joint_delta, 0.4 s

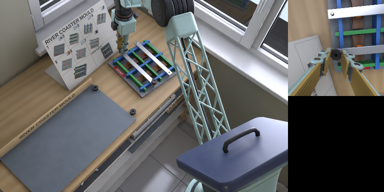R joints 25 53 79 0 48 87, 874 -385 889, 0 0 -100, -93 36 0, 28. Torso joints 121. Camera 72 567 2289, 30 -47 -83, -76 -65 9

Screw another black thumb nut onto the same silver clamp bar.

R499500501498499876472
